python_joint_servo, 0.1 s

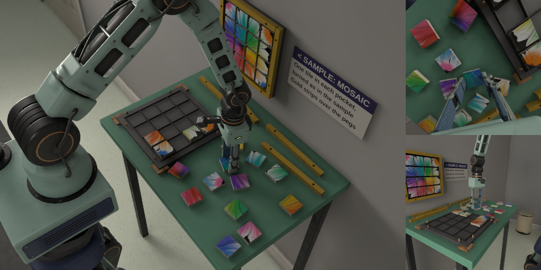R joints 1 49 -7 111 16 21 0, 474 -49 28, 0 0 -100, 35 94 1, 46. Torso joints 439. Base. Camera -58 -628 1035, 39 53 -75, 80 -60 0
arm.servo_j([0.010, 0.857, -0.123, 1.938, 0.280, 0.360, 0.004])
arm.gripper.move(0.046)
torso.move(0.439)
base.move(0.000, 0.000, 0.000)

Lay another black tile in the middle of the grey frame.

arm.servo_j([0.008, 0.851, -0.125, 1.940, 0.279, 0.364, 0.005])
arm.gripper.move(0.037)
